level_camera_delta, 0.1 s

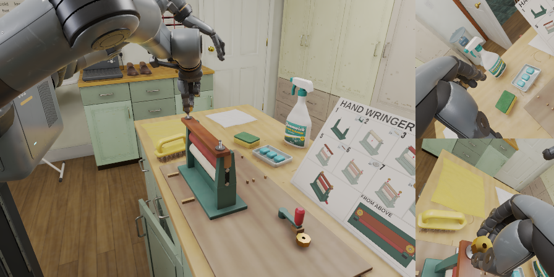R -69 262 812, 0 100 1, -1 -1 100, 22, tips 17 26 123, 25 65 124, 6 65 124, -14 43 56. L -15 136 942, 0 100 0, -98 0 -18, 96, tips 17 13 122, 29 -106 123, 6 -107 125, -18 -107 121. Base. Camera 503, -1 42 91, 100 2 0

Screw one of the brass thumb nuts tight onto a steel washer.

R500509500500500500485t503526492i499487496m500487494r500500500 L500500500 B500500500
